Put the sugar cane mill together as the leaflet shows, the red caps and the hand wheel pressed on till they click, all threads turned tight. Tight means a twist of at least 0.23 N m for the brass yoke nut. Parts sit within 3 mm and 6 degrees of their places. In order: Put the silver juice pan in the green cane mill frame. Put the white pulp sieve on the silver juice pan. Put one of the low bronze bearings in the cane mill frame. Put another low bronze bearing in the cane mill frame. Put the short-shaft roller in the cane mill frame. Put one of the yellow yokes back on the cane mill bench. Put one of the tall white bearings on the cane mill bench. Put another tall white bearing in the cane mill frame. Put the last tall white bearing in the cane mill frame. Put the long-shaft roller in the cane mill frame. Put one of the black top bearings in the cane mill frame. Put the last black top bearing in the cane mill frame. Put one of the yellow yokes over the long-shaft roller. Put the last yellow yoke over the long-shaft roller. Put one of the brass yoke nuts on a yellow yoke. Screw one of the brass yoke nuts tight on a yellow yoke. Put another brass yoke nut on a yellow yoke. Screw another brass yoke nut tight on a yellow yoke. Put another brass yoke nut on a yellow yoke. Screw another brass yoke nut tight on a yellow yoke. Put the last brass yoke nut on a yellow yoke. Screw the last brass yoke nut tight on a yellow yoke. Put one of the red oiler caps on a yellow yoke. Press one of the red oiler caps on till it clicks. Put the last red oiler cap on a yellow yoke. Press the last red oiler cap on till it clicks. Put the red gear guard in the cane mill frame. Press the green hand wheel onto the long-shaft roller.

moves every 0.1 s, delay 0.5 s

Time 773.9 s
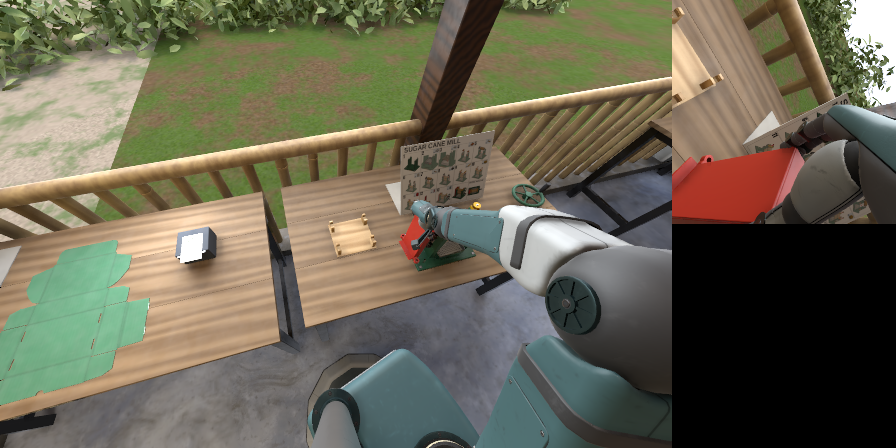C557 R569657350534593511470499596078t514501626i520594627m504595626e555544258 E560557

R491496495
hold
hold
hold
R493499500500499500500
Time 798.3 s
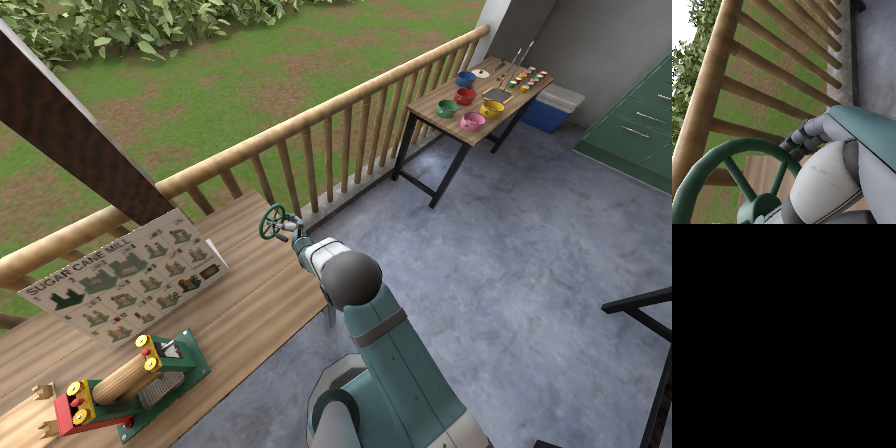C557 R447680370411505546540556572079t515497625i521591625m504592625e506591280 E560557

R499499499 B556504571
R499499499500500500500 B559504575
B561505578
B563505580
B565505581
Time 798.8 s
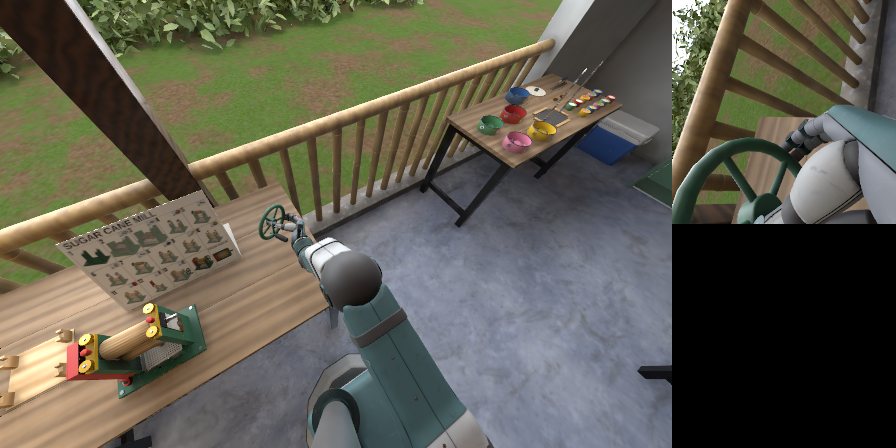C557 R447680369411505546540556572079t514497625i521591625m504592625e506591279 E560557

B565505582
B564505582
B562505579
B561505577
B558505573
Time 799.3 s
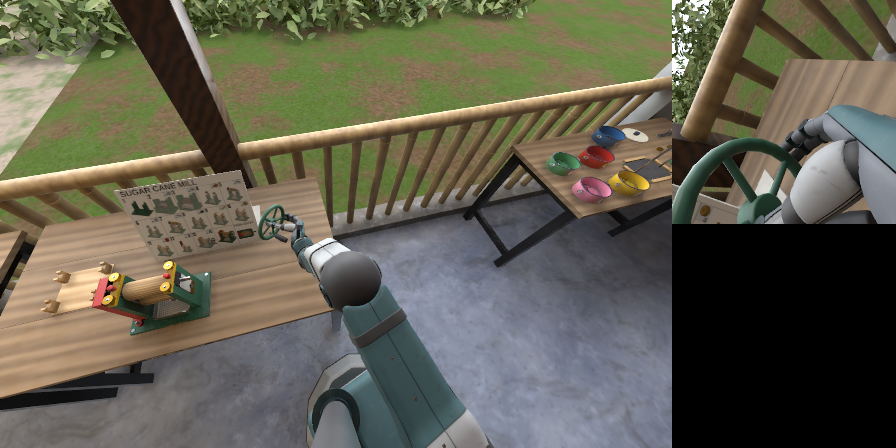C557 R447680369411505546540556572079t514497625i521591625m504592625e506591279 E560557

B555504568
Rt507547497 B550504561
R500498500 B545503556
B540503550
B535503543
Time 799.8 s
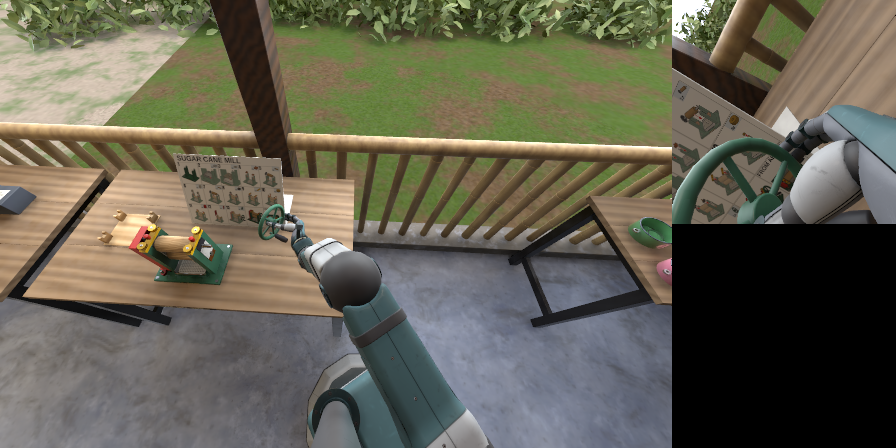C557 R447680369411505546540556572079t514497625i521591625m504592625e505591279 E560557

B529502535
R500499499 B522502524
B515501516
R500498499 B508501509
R500498499
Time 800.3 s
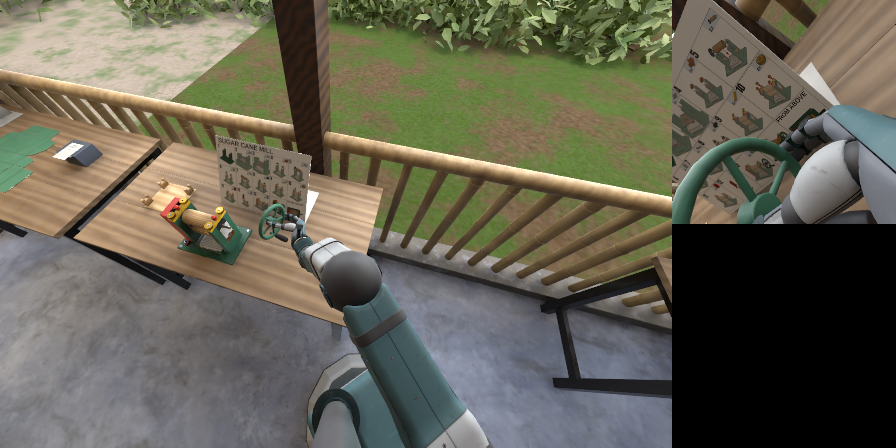C557 R447680370411505546540556572079t515497625i521591625m504592625e506591279 E560557

hold
hold
hold
hold
hold
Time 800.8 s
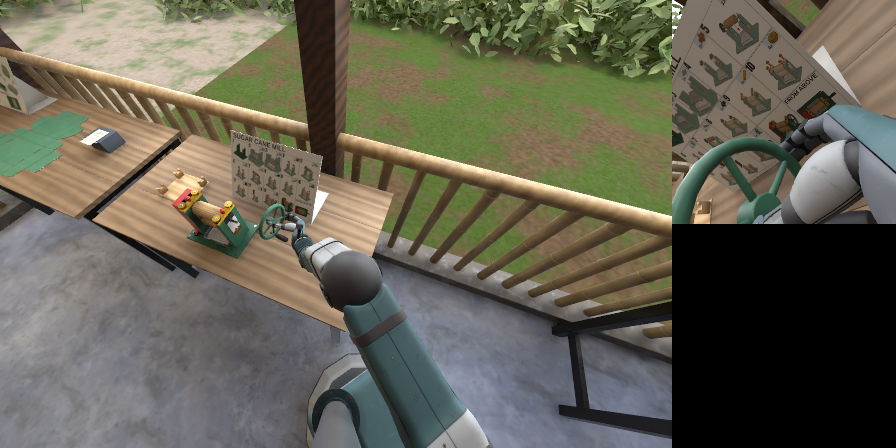C557 R447680370411505546540556572079t515497625i521591625m504592625e506591280 E560557

hold
hold
hold
R492499498499499501500
R483499497498498502500
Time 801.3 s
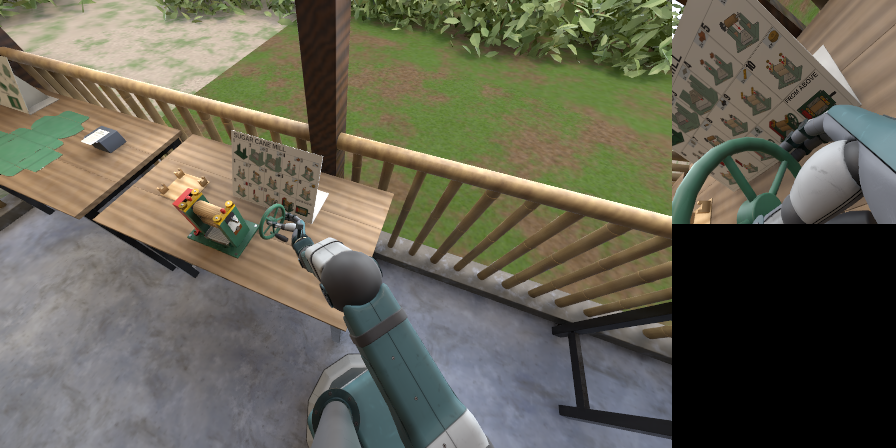C557 R447680370411505546540556572079t515497625i521591625m504592625e506591280 E560557

R473499496498497502500
R467499495498497503500
R465500493497497503500
R468499493497497503500
R475499494498497502500
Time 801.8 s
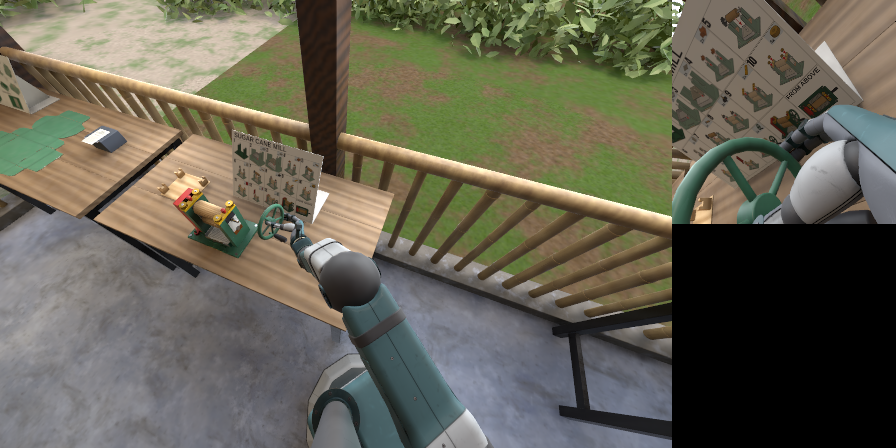C557 R445680369411504545539557572079t515497625i521591625m504592625e506591280 E560557

R483499495
R492498497499499501500
R498498498
hold
Rt505546497m501482498
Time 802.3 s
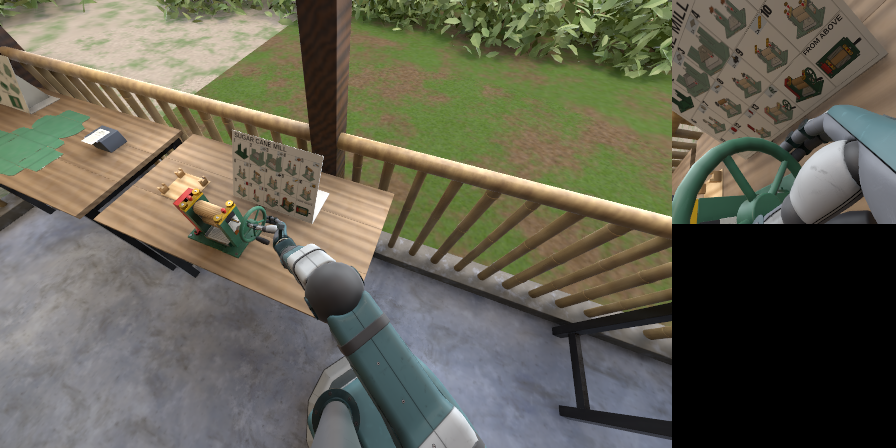C557 R429681367408502540533561572079t515497625i521591625m504592625e500596277 E560557

R499499499
R495498501501499500500
R492498503503498499500
R491497504503498499500
R492497504502498499500
hold
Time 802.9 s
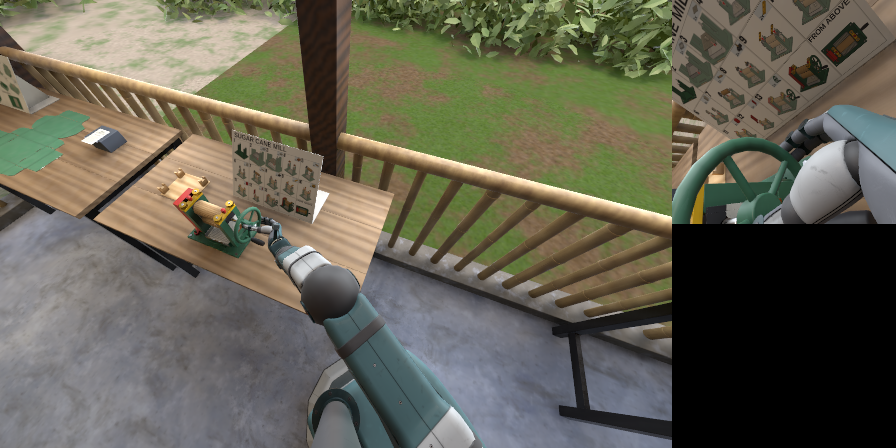C557 R425681366408502539531562572079t515497625i521591625m504592626e498598276 E560557

hold
R500498499500500500500
hold
hold
R498499500499500501500
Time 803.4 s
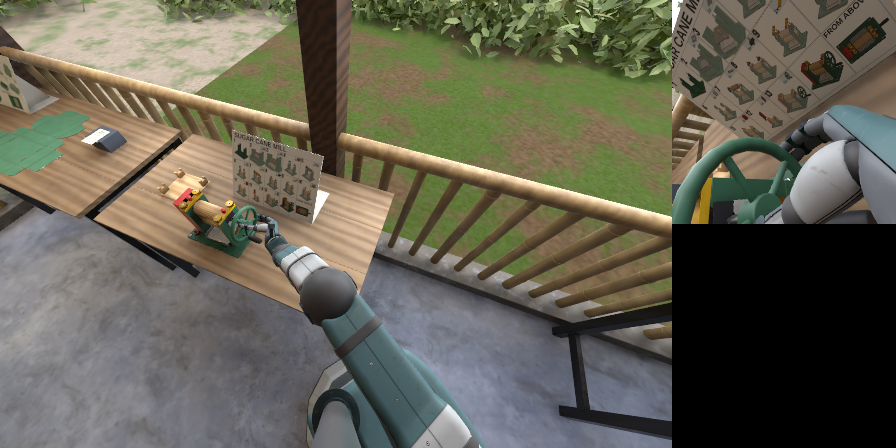C557 R421680368407502536531558575079t514497625i521591625m504592626e497601276 E560557

R495499501
R494499501498500501500
R494498501
R495498501498500501500
R495498501
R495498501498500500500
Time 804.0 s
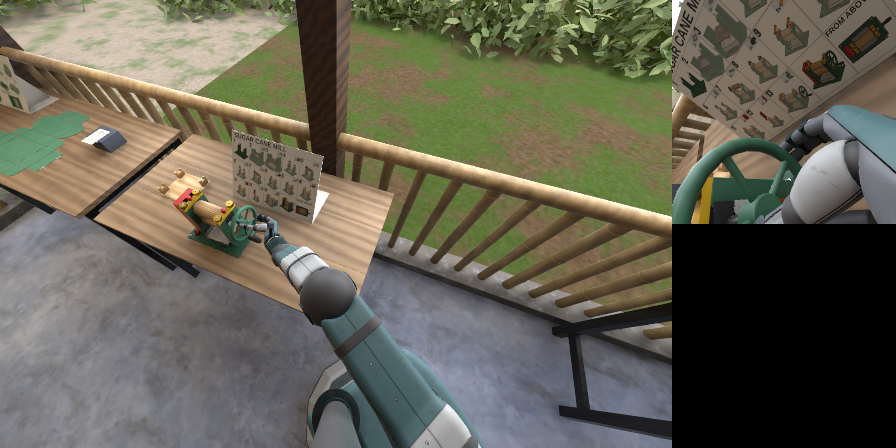C557 R421680368407502536530558575079t514497625i521591625m504592626e497601276 E560557

R495499501t508546497i498465496
R495498501499500501500
R494498501499500501500
R494498502498500501500
R495498501
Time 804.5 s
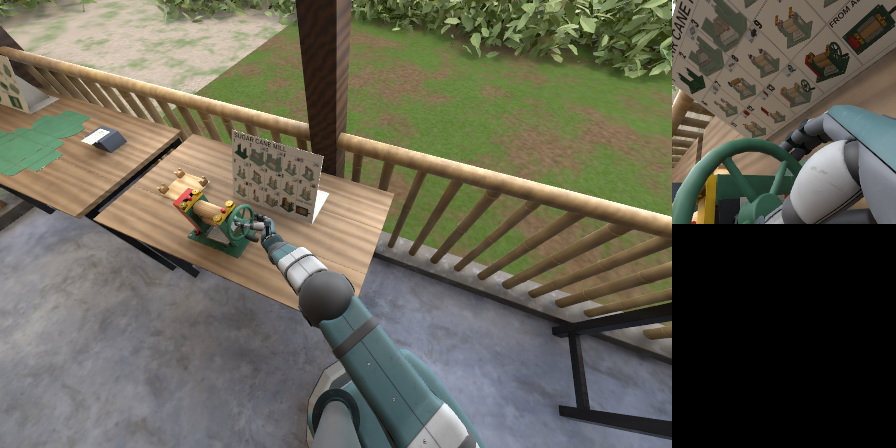C557 R418680369407502536530560574079t514497625i521591625m504592626e496603276 E560557

hold
hold
hold
hold
hold
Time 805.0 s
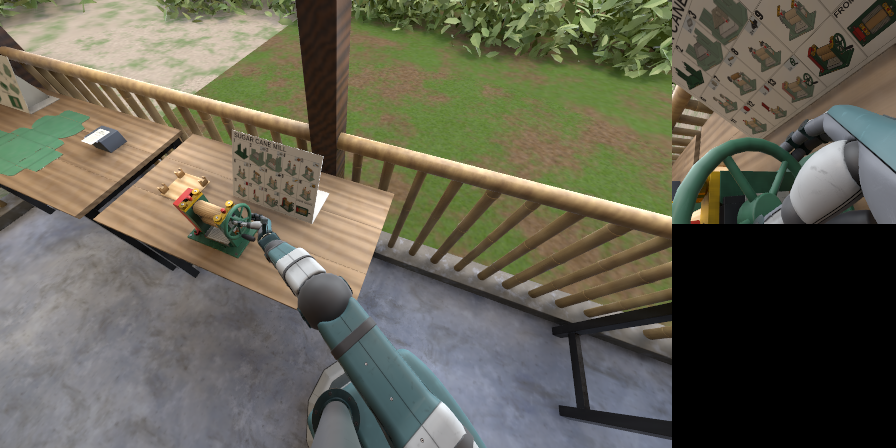C557 R415681370407502536530562572079t515497625i520591625m504592626e496606276 E560557

hold
R498498500
R496498501
R495498501
R495498501
R494497501
R493497502
hold
Rt503550496i500467496m500483498
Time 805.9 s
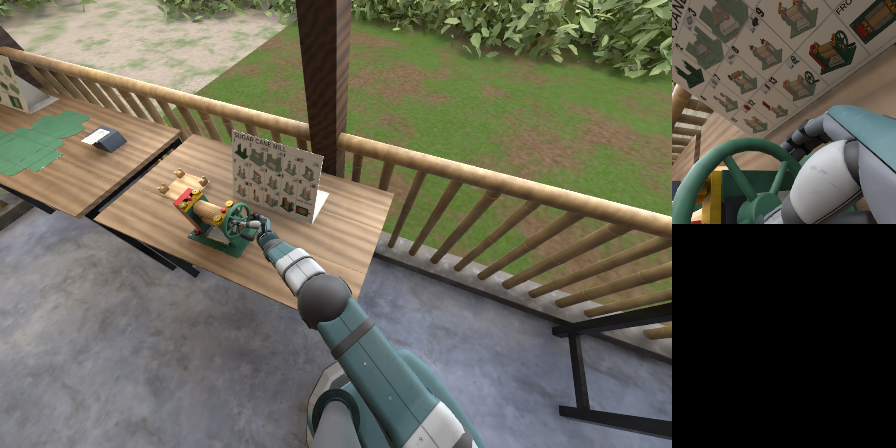C557 R414681371407502536529562572079t515497625i520591625m504592626e495607276 E560557

R498498500
R502498498
R502499498
hold
R501499498
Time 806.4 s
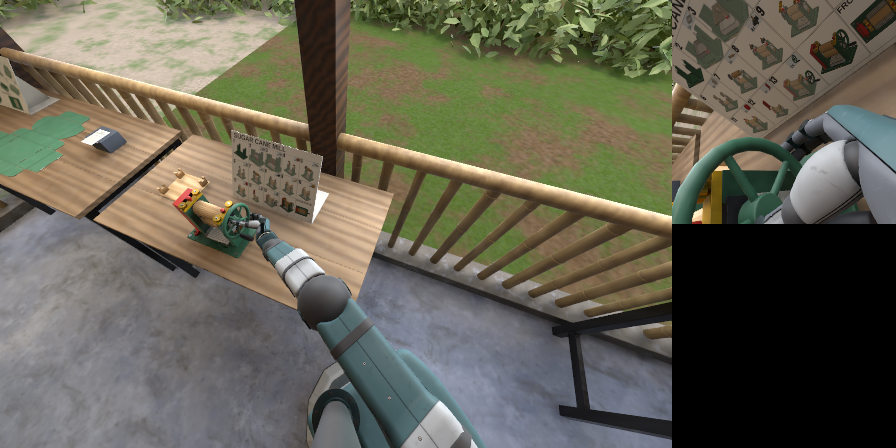C557 R413681371407502536529563572079t515497625i520591625m504592625e495608276 E560557

hold
R501499498
R502499498
R503499498t506549496
R503499497
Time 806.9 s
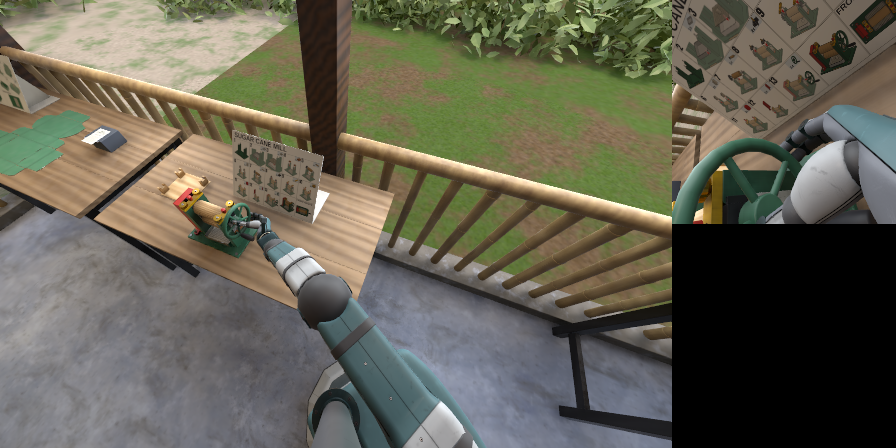C557 R414680371407502536530563572079t513498625i521591625m503592626e495607276 E560557

R503499497
hold
R503499497
R504499496
R501498499t507549496 B500500500
hold
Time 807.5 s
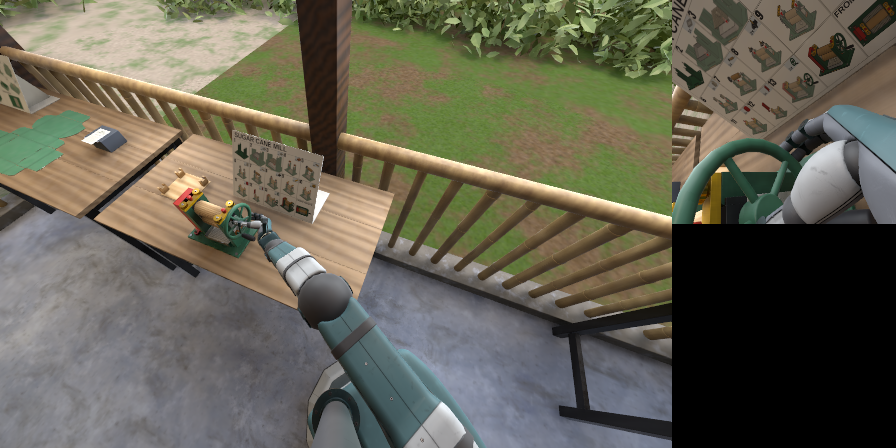C557 R415680370407502536530562572079t513498625i521591625m503592626e496606276 E560557

hold
hold
hold
Rt509549496
R501499498
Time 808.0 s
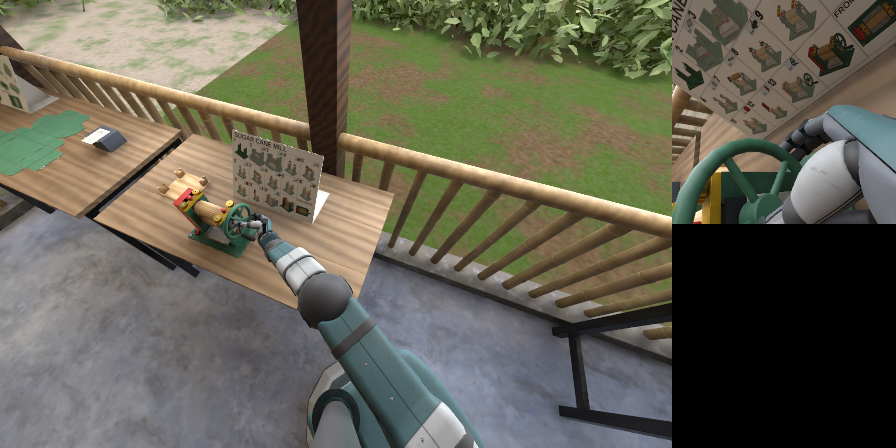C557 R415680371407502536530562572079t513498625i521591625m503592626e496606276 E560557

R498499499
R495499501
R495498501
R497498500
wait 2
Rt504528501i499481500m501490499
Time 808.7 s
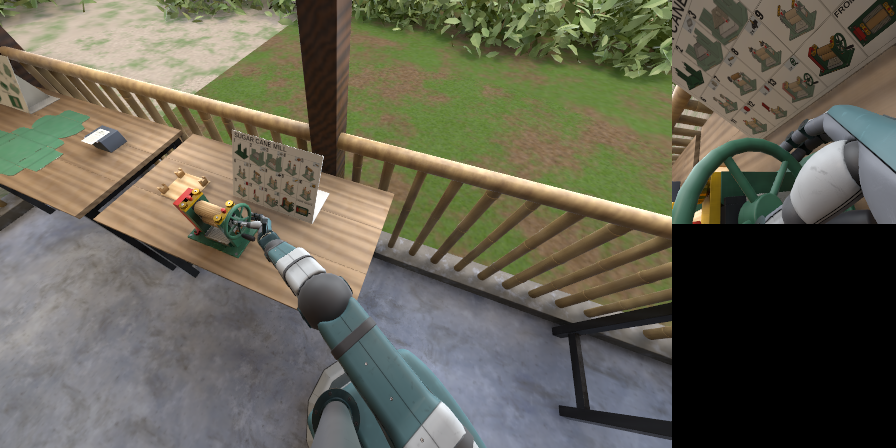C557 R415680371407502536530562572079t514498625i521591625m503592626e496606276 E560557

Rt500502500i500498500m500499500
Rt500498500i500502500m500502500
Rt501496499i500503500m500504500
R499500499t502494499i500510500m500512500
Rt503493498i500510499m500514499
R500501499t503493498i500509498m501510499
Rt501497499i500503499m501502500
hold
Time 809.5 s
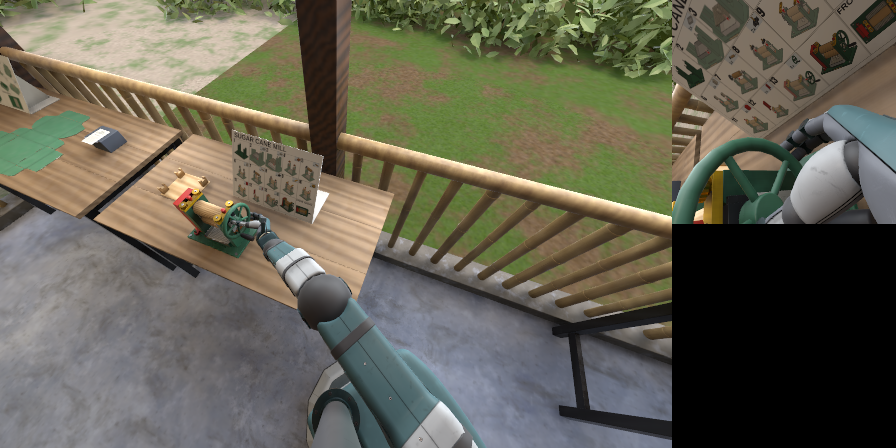C557 R414680371407502536529563572083t513496625i521594625m503594625e495607276 E560557

hold
Ri500501500
hold
hold
hold
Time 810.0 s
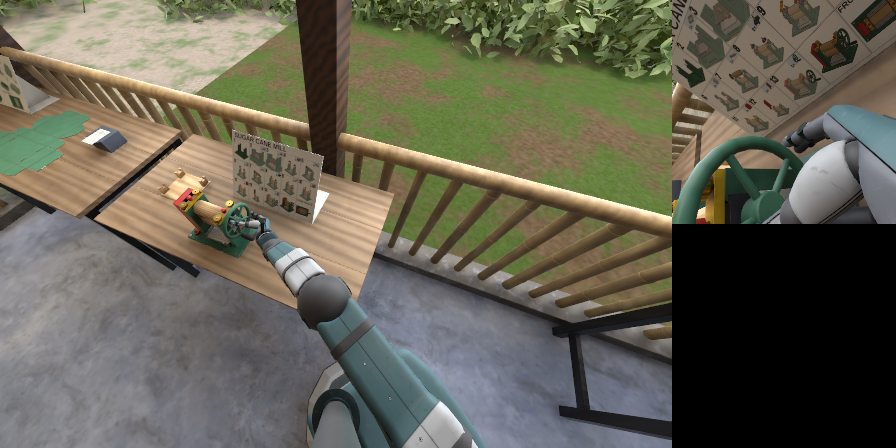C557 R413680371407502536529563572096t516488623i521604625m504608625e495607276 E560557

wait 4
R504500498
R513500495500501500500
R522499492500502500500
R528499489500502500500
R529498486500502500500
R529496484500502500500
R530491481500502500500
